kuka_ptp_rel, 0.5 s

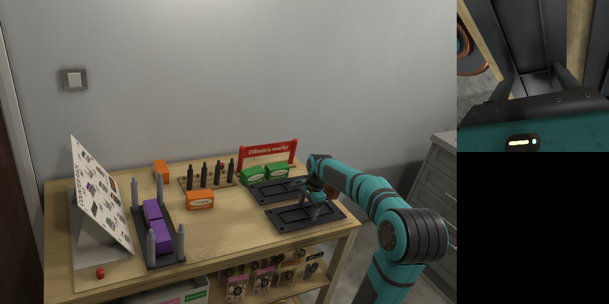R joints 9 -7 120 0 67 73, 550 -80 40, 0 0 -100, 99 13 0, 82. Camera -411 613 985, 80 -28 -53, -26 -96 10

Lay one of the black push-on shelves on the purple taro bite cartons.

PTP_REL {A1 0.05, A2 0.03, A3 0.02, A4 0.01, A5 0.05, A6 -0.05}
GRIP(55.0)
